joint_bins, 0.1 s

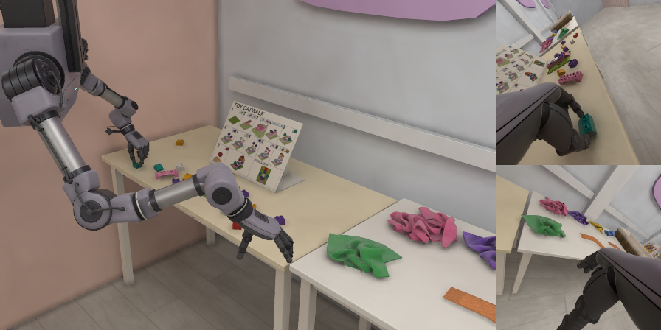R joints 23 23 87 24 -73 -1, 592 -425 195, 0 0 -100, 100 0 0, 96, tips 15 -12 123, 26 105 124, 5 106 125, -16 106 122, -40 102 103. L joints -31 62 60 132 -49 -106, 182 626 2, 0 0 -100, -79 62 0, 17, tips 15 -23 124, 22 -68 126, 5 -44 75, -11 -40 66, -27 -38 59. Torso joints 528. Base. Camera 426 -1459 910, 11 91 -41, 99 -12 1

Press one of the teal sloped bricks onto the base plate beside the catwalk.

128 128 128 128 128 128 255 128 128 128 128 128 128 128 128 128 128 128 128 128 128 128 128 128 128 128 128 128 41 128 131 127 128 126 128 128 128 128 128 128 128 128 128 128 128 128 128 128
